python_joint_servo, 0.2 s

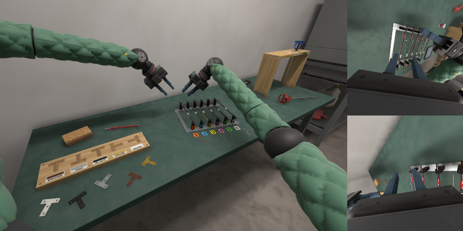R joints 77 -6 -50 46 -93 87 14, 950 282 909, -18 64 -74, 46 -61 -64, 36. L joints -44 123 39 105 -50 38 59, 819 340 965, 38 -52 -76, 46 -61 64, 36. Torso joints 496. Camera 147 40 1277, 78 32 -54, 37 -93 0
right.servo_j([1.338, -0.109, -0.880, 0.810, -1.617, 1.513, 0.253])
right.gripper.move(0.036)
left.servo_j([-0.764, 2.140, 0.673, 1.833, -0.876, 0.663, 1.033])
left.gripper.move(0.036)
torso.move(0.496)

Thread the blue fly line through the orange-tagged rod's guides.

right.servo_j([1.340, -0.042, -0.865, 0.911, -1.592, 1.557, 0.302])
